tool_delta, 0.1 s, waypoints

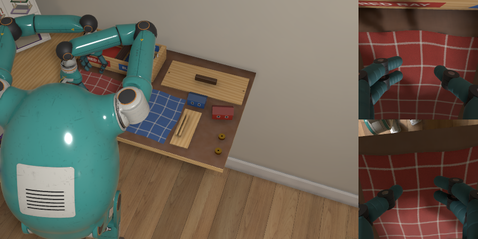R -375 1273 1223, 0 100 0, -93 0 37, 43, tips 0 -31 145, 12 30 146, -12 30 146. L -316 1270 1385, 0 100 -1, 93 0 -36, 44, tips 0 31 145, 12 -30 147, -12 -30 147. Base. Camera 1349, 3 75 66, 100 -4 0

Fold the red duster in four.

R500500520499500500499t500500500i500500500m500500500 L500500520500500500501t500500500i500500500m500500500 B500500500
